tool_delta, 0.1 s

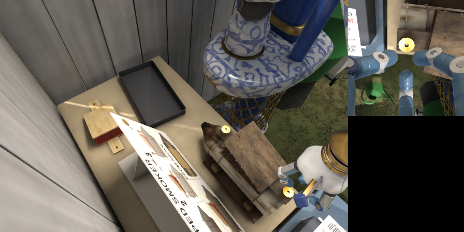R 277 512 151, 0 100 0, -20 0 98, 21, tips 0 -20 144, 16 9 144, -15 9 143. Base. Camera 719, -1 83 55, 100 1 0

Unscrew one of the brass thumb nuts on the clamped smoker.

R502499531500500506514t500494502i506503503m492504503
